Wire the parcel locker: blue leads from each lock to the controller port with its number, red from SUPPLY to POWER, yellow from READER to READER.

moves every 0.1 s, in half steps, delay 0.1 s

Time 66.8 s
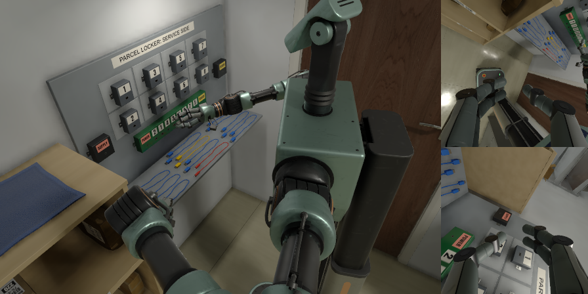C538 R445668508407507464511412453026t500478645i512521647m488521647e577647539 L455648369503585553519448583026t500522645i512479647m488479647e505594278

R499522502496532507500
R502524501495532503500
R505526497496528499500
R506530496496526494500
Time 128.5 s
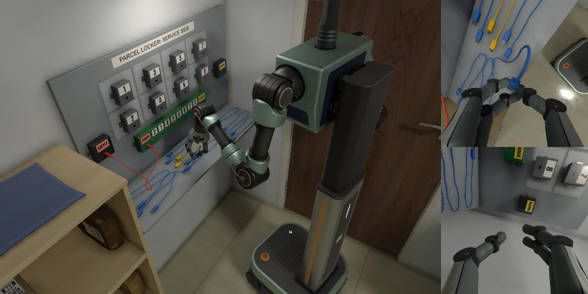C538 R546689624427514567473404490026t500478645i512521647m488521647e649688534 L456718522476597506597524492000t500510644i512485647m488504642e514695461

L524474548520502492500
L513486525510500495500
hold
hold
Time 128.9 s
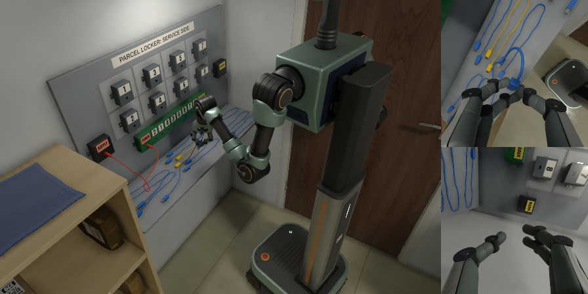C538 R546689624427514567473404490026t500478645i512521647m488521647e649688534 L461713533483596521598519495000t500510644i512485647m488504642e516695468

L501498496
hold
hold
hold
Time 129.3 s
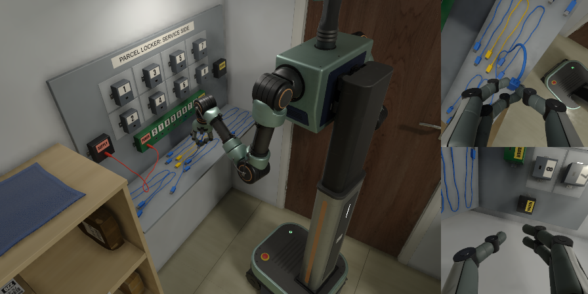C538 R546689624427514567472404490026t500478645i512521647m488521647e649688534 L461713533483596521598519495000t500510644i512485647m488504642e516695467

hold
hold
B500501509
B500502526
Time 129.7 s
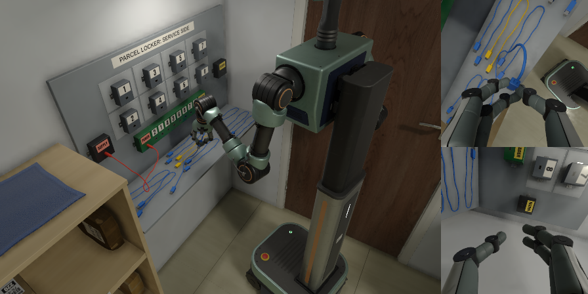C538 R546689624427514567473404490026t500478645i512521647m488521647e649688534 L461713533483596521598519495000t500510644i512485647m488504642e516695467

B501503545
L499500497502500501500 B501504558
L499500497 B501504560
B501504553
